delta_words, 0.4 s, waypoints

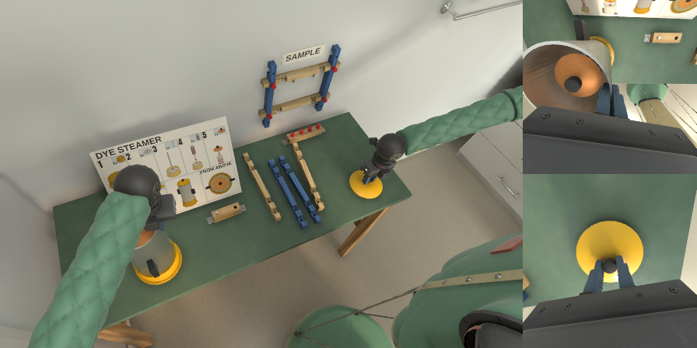R 468 1009 612, 0 100 0, 92 0 40, 23. L -215 779 314, 0 100 0, 98 0 20, 4. Base. Camera 1051, 5 85 52, 100 -6 0

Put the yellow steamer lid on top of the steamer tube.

R right 0 tipaway 0 close 23 L right 0 tipaway 0 open 20 B500500500
